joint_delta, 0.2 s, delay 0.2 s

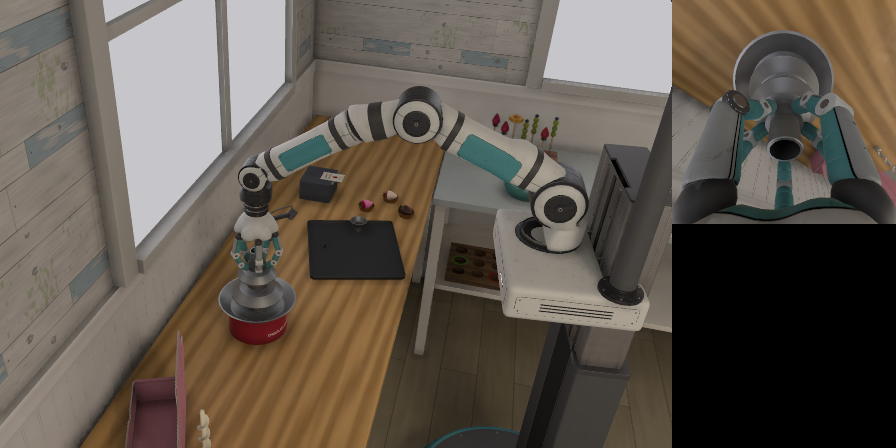R joints 3 58 65 1 56 -76, 742 -29 988, 0 1 -100, 30 95 1, 41, tips 0 -28 145, 27 -9 147, 17 23 147, -16 23 146, -26 -8 147. Torso joints 813. Base. Camera 418 1352 2004, 8 -84 -53, -99 -12 5

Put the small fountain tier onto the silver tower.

R500500500500500500617t500440502i585472483m535547501r464548501l419473487
